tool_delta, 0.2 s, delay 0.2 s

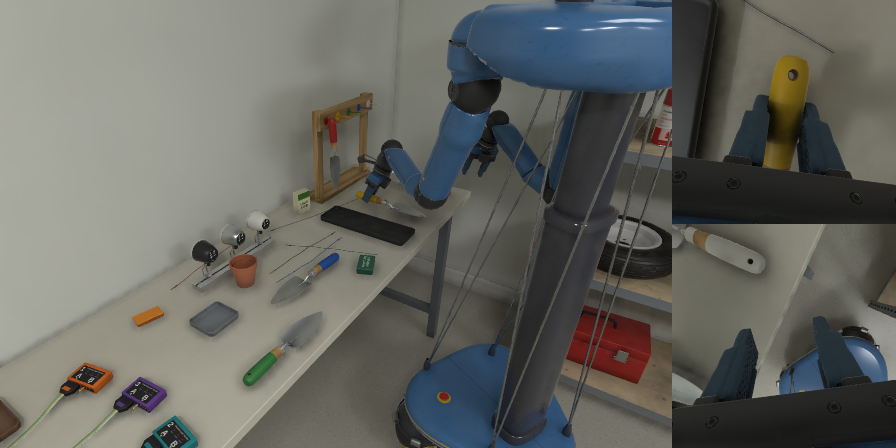R 512 636 1544, -17 94 29, 98 17 1, 52. L 120 731 1528, -34 92 21, 53 0 85, 29. Base. Camera 779, 0 49 87, 100 1 0

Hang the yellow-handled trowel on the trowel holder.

R500500500 L551517418500539501471 B500500500
